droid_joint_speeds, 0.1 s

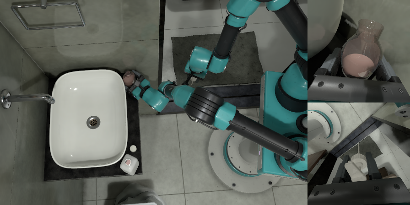R joints -10 39 136 -68 22 2, 484 -154 819, 0 0 -100, 97 -26 1, 33. L joints -19 77 85 -11 -55 -14, 794 -113 773, 84 -53 -13, -53 -85 0, 76. Camera 576 433 2077, 6 -32 -94, -99 -15 -1

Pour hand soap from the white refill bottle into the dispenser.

[0.00, 0.00, 0.00, 0.00, 0.00, 0.00, 0.70, 0.03, -0.08, 0.27, -0.01, -0.19, -0.03, 0.19]
